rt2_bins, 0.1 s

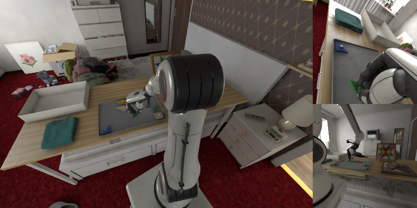R 539 -28 97, 4 5 -100, 71 70 6, 5, tips 22 52 177, 34 79 178, 9 78 179, -14 59 85, -30 57 77. Base. Camera 10 115 728, 60 -35 -72, -50 -86 0

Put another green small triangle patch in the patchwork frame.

0 125 109 128 129 127 117 255 128 128 128 128 128 128 128 128 128 128 128 128 128 128 128 128 128 128
